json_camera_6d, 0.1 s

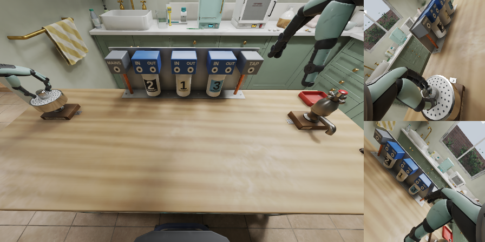R 183 -98 206, 0 64 77, 0 -77 64, 81, tips 13 -10 103, 18 89 104, 3 90 105. L -514 -106 440, 0 64 77, -54 65 -54, 33, tips 14 -17 104, 17 -63 105, 3 -62 105. Camera 1222, 0 -64 -77
{"right": {"position": [0.183, -0.098, 0.206], "rotation": [-1.000, 0.001, -0.001, -0.002, -0.766, 0.643], "gripper": 0.081, "thumb": [0.013, -0.010, 0.103], "index": [0.018, 0.089, 0.104], "middle": [0.003, 0.090, 0.105]}, "left": {"position": [-0.514, -0.106, 0.440], "rotation": [0.840, 0.417, -0.347, -0.543, 0.646, -0.537], "gripper": 0.033, "thumb": [0.014, -0.017, 0.104], "index": [0.017, -0.063, 0.105], "middle": [0.003, -0.062, 0.105]}}

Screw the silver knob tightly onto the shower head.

{"right": {"position": [0.183, -0.098, 0.206], "rotation": [-1.000, 0.000, -0.002, -0.001, -0.766, 0.643], "gripper": 0.081, "thumb": [0.013, -0.010, 0.103], "index": [0.018, 0.089, 0.104], "middle": [0.003, 0.090, 0.105]}, "left": {"position": [-0.515, -0.106, 0.440], "rotation": [0.840, 0.417, -0.347, -0.542, 0.646, -0.537], "gripper": 0.036, "thumb": [0.013, -0.015, 0.104], "index": [0.018, -0.063, 0.105], "middle": [0.003, -0.064, 0.105]}}
